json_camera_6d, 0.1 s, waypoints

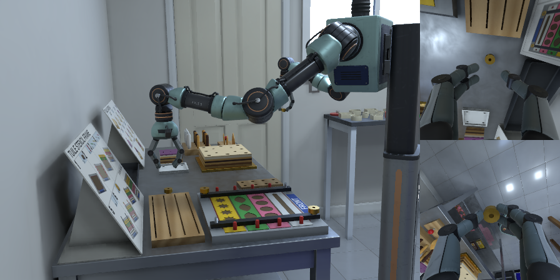R 394 -170 2161, -2 97 23, 98 6 -18, 21, tips 0 -19 145, 12 19 147, -12 19 146. L -148 79 1374, 4 98 20, -98 8 -20, 38, tips 0 28 146, 12 -27 146, -12 -27 146. Base. Camera 450, -3 -98 -20
{"right": {"position": [0.394, -0.170, 2.161], "rotation": [0.185, -0.220, 0.958, 0.983, 0.058, -0.176], "gripper": 0.021, "thumb": [0.000, -0.019, 0.145], "index": [0.012, 0.019, 0.147], "middle": [-0.012, 0.019, 0.146]}, "left": {"position": [-0.148, 0.079, 1.374], "rotation": [0.211, 0.189, -0.959, -0.977, 0.077, -0.199], "gripper": 0.038, "thumb": [0.000, 0.028, 0.146], "index": [0.012, -0.027, 0.146], "middle": [-0.012, -0.027, 0.146]}, "base": [0.000, 0.000, 0.000]}

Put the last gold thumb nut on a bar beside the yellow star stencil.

{"right": {"position": [0.394, -0.170, 2.161], "rotation": [0.185, -0.214, 0.959, 0.983, 0.048, -0.179], "gripper": 0.006, "thumb": [0.000, -0.005, 0.140], "index": [0.012, 0.007, 0.143], "middle": [-0.012, 0.008, 0.142]}, "left": {"position": [-0.145, 0.148, 1.387], "rotation": [0.211, 0.184, -0.960, -0.977, 0.076, -0.200], "gripper": 0.038, "thumb": [0.000, 0.028, 0.146], "index": [0.012, -0.026, 0.147], "middle": [-0.012, -0.027, 0.146]}, "base": [0.000, 0.000, 0.000]}
